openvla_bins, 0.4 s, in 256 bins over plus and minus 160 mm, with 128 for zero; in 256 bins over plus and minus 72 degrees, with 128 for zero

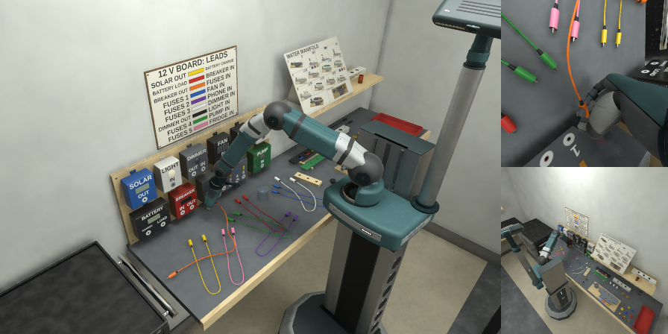R -167 155 1628, -3 23 97, -55 81 -21, 3, tips 19 34 107, 19 58 107, 6 45 62. Base. Camera 1951, 0 -82 -57

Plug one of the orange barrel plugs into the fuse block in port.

121 123 133 129 125 127 0 128 128 128 128 128 128 128 128 128 128 128 128
